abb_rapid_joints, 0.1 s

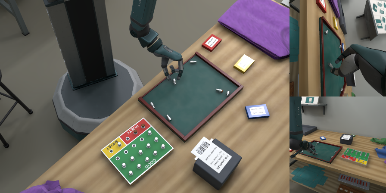R joints -32 78 113 -66 -39, 475 245 39, 53 -12 -84, 45 88 16, 10, tips 15 29 125, 15 65 125, 7 43 74. Torso joints 840. Camera 1164 -145 1133, -50 19 -84, 38 93 -1
MoveAbsJ [-31.7,77.7,113.1,-66.0,-39.4], vmax, fine, tool0;
g_MoveTo 10.0;
Set_thumb [15.4,28.9,124.8];
Set_index [15.5,64.7,125.5];
Set_middle [6.6,43.2,73.8];
Set_torso [839.6];

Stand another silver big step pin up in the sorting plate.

MoveAbsJ [-33.1,79.2,112.8,-68.1,-56.4], vmax, fine, tool0;
g_MoveTo 9.7;
Set_thumb [15.7,29.4,124.7];
Set_index [15.4,65.2,125.4];
Set_middle [6.5,43.3,73.3];
